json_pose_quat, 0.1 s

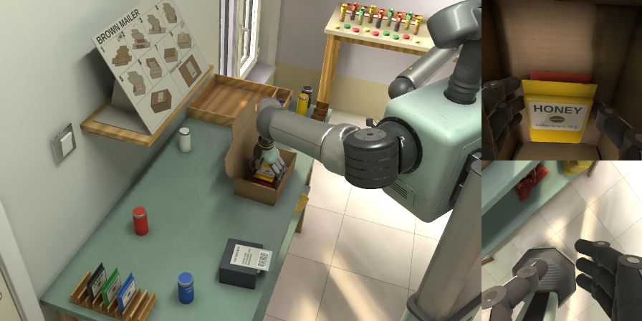R 371 -202 974, 26 1 -97, 0 -100 -1, 31, tips 0 -25 145, 23 24 147, 0 24 147, -23 23 147. L 635 42 841, 7 -10 -99, 86 51 1, 70, tips 0 41 147, 23 -54 147, 0 -47 147, -23 -55 147. Base. Camera -415 946 2023, 62 -47 -63, -57 -82 4
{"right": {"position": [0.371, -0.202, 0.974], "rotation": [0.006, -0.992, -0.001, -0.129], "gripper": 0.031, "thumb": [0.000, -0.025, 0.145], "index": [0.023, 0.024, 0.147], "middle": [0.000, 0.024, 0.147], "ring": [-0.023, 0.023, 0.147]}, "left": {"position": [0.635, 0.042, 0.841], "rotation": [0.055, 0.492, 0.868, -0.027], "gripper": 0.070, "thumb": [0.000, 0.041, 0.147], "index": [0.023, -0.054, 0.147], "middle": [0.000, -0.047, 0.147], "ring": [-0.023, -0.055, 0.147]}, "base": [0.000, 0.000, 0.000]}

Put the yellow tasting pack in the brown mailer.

{"right": {"thumb": [0.000, -0.025, 0.144], "index": [0.023, 0.023, 0.147], "ring": [-0.023, 0.024, 0.147]}, "left": {"position": [0.635, 0.043, 0.840], "gripper": 0.055, "thumb": [0.000, 0.036, 0.146], "index": [0.023, -0.055, 0.147], "middle": [0.000, -0.041, 0.147]}}
